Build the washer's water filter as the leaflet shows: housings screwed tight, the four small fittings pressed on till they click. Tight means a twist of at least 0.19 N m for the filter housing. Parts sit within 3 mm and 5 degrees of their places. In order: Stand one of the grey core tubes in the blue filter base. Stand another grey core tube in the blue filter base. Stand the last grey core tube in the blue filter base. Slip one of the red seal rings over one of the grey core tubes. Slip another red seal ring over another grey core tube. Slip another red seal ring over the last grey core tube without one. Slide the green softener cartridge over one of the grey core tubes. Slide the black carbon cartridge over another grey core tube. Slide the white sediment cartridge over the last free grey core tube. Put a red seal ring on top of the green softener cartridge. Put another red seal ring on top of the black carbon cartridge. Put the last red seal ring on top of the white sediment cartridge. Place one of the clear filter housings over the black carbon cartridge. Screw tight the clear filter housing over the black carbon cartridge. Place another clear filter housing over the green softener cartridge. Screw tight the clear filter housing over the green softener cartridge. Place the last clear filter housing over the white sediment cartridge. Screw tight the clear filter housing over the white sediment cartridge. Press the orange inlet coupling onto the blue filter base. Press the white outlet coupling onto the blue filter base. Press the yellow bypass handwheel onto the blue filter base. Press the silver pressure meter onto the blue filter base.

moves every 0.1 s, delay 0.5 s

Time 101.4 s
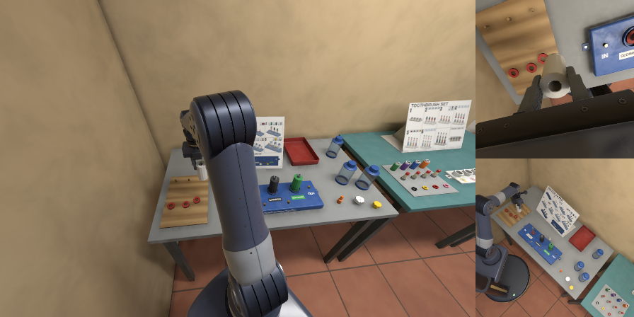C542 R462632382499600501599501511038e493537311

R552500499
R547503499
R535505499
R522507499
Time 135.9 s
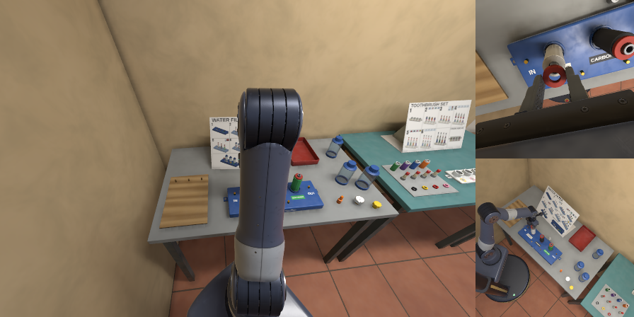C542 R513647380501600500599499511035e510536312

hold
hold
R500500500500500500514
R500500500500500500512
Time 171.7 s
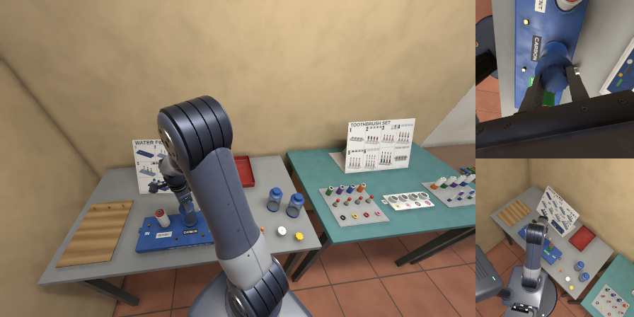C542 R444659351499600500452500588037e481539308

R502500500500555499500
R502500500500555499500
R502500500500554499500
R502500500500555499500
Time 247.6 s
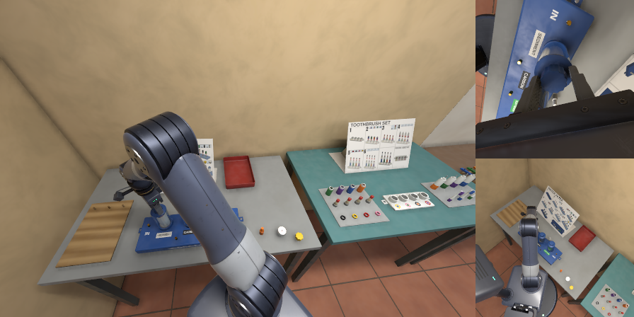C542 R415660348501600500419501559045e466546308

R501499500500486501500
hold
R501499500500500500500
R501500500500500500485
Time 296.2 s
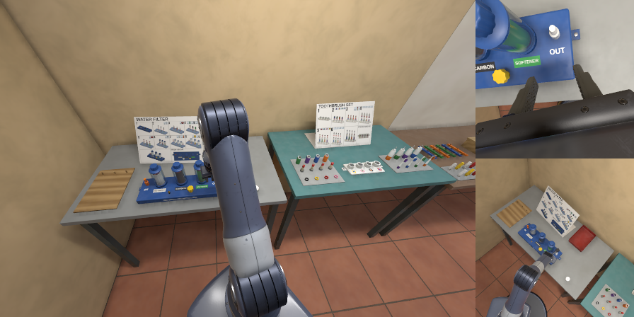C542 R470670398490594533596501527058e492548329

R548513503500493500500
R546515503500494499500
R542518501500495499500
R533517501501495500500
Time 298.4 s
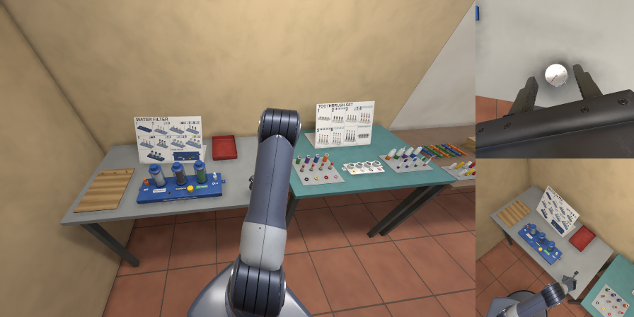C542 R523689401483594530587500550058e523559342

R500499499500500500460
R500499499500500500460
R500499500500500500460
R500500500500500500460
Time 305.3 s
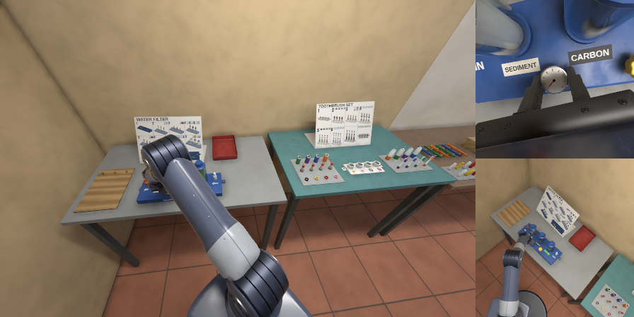C542 R406687393492594533598501522038e453573331

hold
hold
R501492499
R501481499
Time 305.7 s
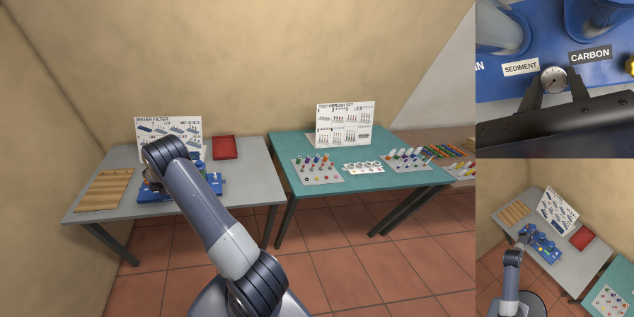C542 R406687393492594533598501522038e454572330

R502468497
R502457493
R503455484500500500530
R504460472
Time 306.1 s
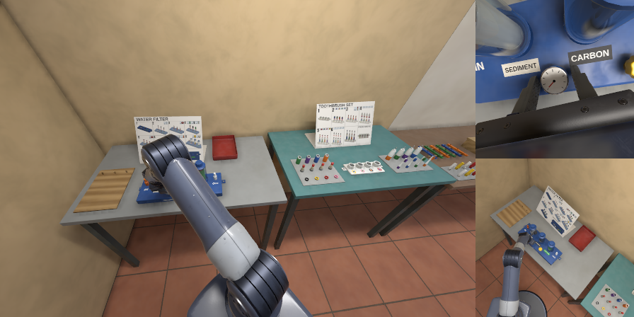C542 R406687393492594533598501522050e454573330

R505472469
R504488474
R503499483
hold
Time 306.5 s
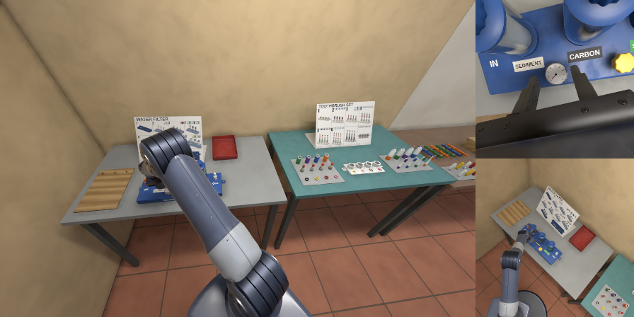C542 R407674391492594533598501522050e457564326

hold
hold
hold
hold
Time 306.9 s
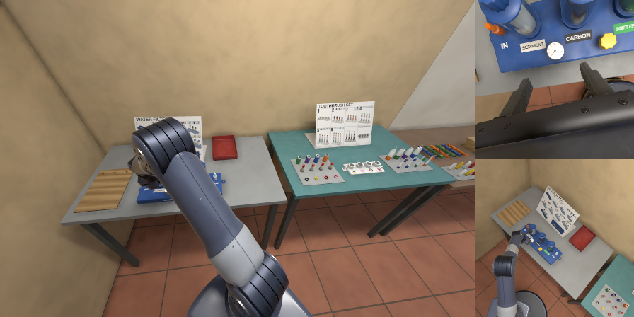C542 R408662380492594533598501522080e462553317

hold
hold
hold
hold
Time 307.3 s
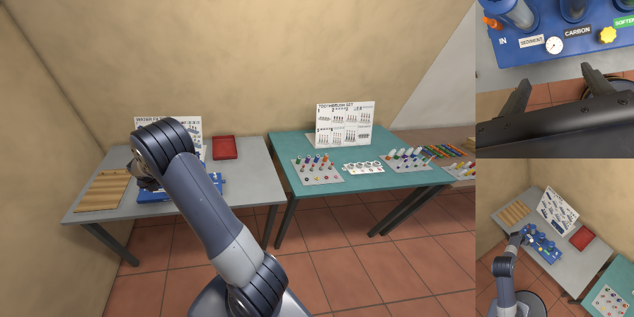C542 R408663378492594533598501522080e462553316

hold
hold
hold
hold
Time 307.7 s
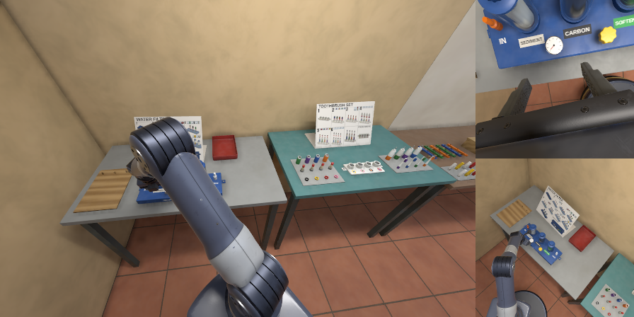C542 R408663378492594533598501522080e462553316

hold
hold
hold
hold
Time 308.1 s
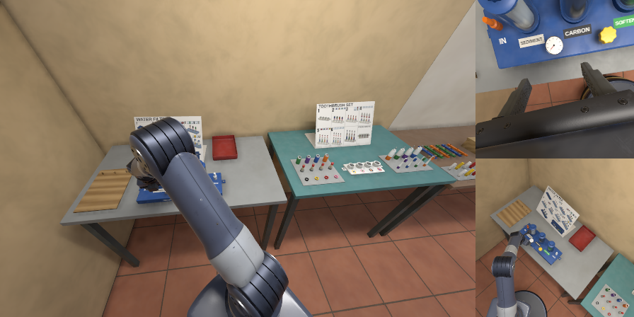C542 R408663378492594533598501522080e462553316

done
